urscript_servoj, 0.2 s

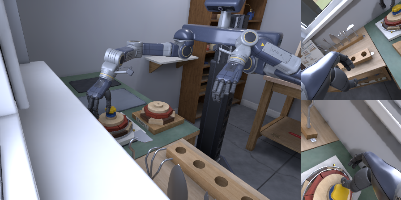R joints 26 92 -87 52 79 -57 17, 714 -173 138, 0 0 -100, 98 19 0, 42, tips 25 23 123, 24 80 126, 7 80 126, -10 41 66, -22 39 60. L joints 59 94 -59 124 77 -97 61, 414 193 234, 0 0 -100, -100 0 0, 30, tips 15 -24 124, 24 -69 125, 7 -70 125, -10 -40 66, -22 -39 59. Torso joints 482. Base. Camera 1125 442 533, -69 -59 -42, -66 75 4
servoj([0.4556, 1.6002, -1.5228, 0.9049, 1.3839, -0.9990, 0.3038]) # right
rq_move(144) # right
set_thumb([0.025, 0.023, 0.123]) # right
set_index([0.024, 0.080, 0.126]) # right
set_middle([0.007, 0.080, 0.126]) # right
set_ring([-0.010, 0.041, 0.066]) # right
set_little([-0.022, 0.039, 0.060]) # right
servoj([1.0289, 1.6347, -1.0265, 2.1611, 1.3420, -1.6967, 1.0600]) # left
rq_move(175) # left
set_thumb([0.015, -0.024, 0.124]) # left
set_index([0.024, -0.069, 0.125]) # left
set_middle([0.007, -0.070, 0.125]) # left
set_ring([-0.010, -0.040, 0.066]) # left
set_little([-0.022, -0.039, 0.059]) # left
set_torso([0.482])
set_base([0.000, 0.000, 0.0000])

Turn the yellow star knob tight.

servoj([0.5253, 1.5959, -1.5243, 0.9761, 1.4091, -0.9901, 0.2533]) # right
rq_move(139) # right
set_thumb([0.014, 0.020, 0.124]) # right
set_index([0.023, 0.080, 0.126]) # right
set_middle([0.007, 0.080, 0.125]) # right
set_little([-0.021, 0.039, 0.059]) # right
servoj([1.0309, 1.6340, -1.0257, 2.1652, 1.3421, -1.6974, 1.0618]) # left
rq_move(174) # left
set_thumb([0.015, -0.025, 0.124]) # left
set_index([0.024, -0.070, 0.125]) # left
set_little([-0.021, -0.039, 0.059]) # left
set_base([0.000, 0.000, -0.0010])
